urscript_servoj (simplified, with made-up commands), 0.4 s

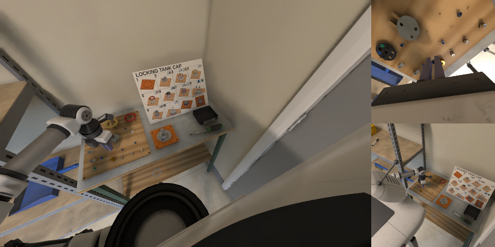R joints -80 93 91 113 87 88 4, 657 181 867, 0 0 -100, -60 -80 0, 8. Torso joints 601. Base. Camera 240 -32 1388, 59 -27 -76, -41 -91 0
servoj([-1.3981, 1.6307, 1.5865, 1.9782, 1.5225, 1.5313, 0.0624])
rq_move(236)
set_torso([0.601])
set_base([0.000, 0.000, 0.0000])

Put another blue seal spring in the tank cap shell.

servoj([-1.2475, 1.6388, 1.5593, 2.0433, 1.5054, 1.5490, -0.1436])
rq_move(255)
set_torso([0.602])
set_base([0.000, 0.000, -0.0001])
